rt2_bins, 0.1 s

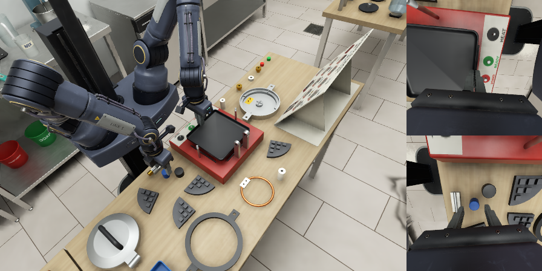R 342 -83 896, 0 0 -100, 100 9 0, 48. L 337 148 938, 1 0 -100, -100 2 -1, 2. Base. Camera 848 -299 1692, -47 41 -78, 76 64 -12

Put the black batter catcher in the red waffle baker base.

0 128 128 128 128 128 128 143 128 128 127 128 128 128 255 128 128 128
